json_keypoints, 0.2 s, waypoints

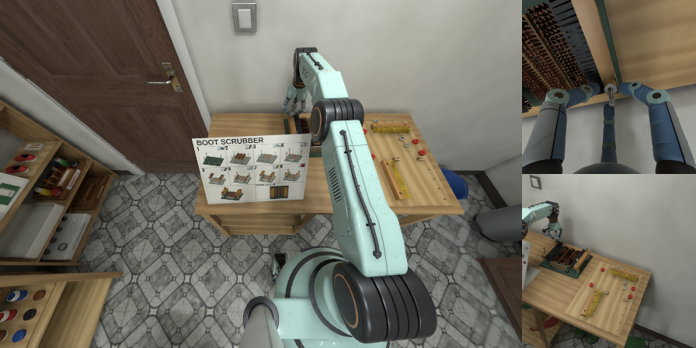R 718 51 126, 7 0 -100, 69 72 5, 33, tips 0 -24 146, 21 13 147, -22 13 146. Base. Head 0 62. Camera 34 210 741, 47 0 -88, 0 -100 0
{"arm": {"points": [710.1, 51.0, 245.6, 699.5, 32.2, 124.5, 736.4, 70.7, 127.1], "thumb": [0.0, -24.4, 146.5], "index": [21.4, 12.5, 146.7], "middle": [-21.5, 12.5, 146.3]}, "base": [0.0, 0.0, 0.000], "head": [0.001, 1.082]}

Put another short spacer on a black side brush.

{"arm": {"points": [698.5, 30.3, 285.4, 689.6, 12.1, 164.2, 726.4, 50.8, 167.4], "thumb": [0.0, -24.5, 146.5], "index": [21.2, 12.6, 146.8], "middle": [-21.6, 12.6, 146.3]}, "base": [0.0, 0.5, 0.000], "head": [-0.002, 1.077]}
